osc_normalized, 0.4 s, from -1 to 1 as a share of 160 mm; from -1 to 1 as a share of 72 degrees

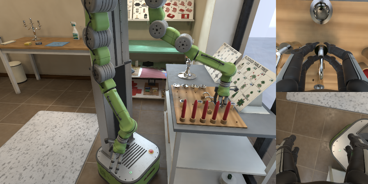R 171 -289 570, -20 -34 -92, -75 66 -8, 126, tips 18 -74 147, 18 74 147, -18 74 147, -18 -74 147. L 506 364 758, 0 0 -100, 57 -82 0, 5, tips 18 9 146, 18 -12 146, -18 -11 146, -18 10 146. Base. Camera 701 -674 1379, -57 66 -49, 76 65 -1

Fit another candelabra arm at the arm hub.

[0.000, 0.000, 0.000, 0.000, 0.000, 0.000, -1.00, 0.000, 0.000, 0.000, 0.000, 0.000, 0.000, 0.000, 0.000, 0.000, 0.000, 0.000, 0.000, -0.005, 0.002, 0.221, 0.000, 0.000, 0.000, 1.00, 0.005, 0.036, 0.030, 0.000, -0.046, 0.046, 0.000, -0.052, 0.047, 0.000, 0.050, 0.053, 0.000, 0.000, 0.000]
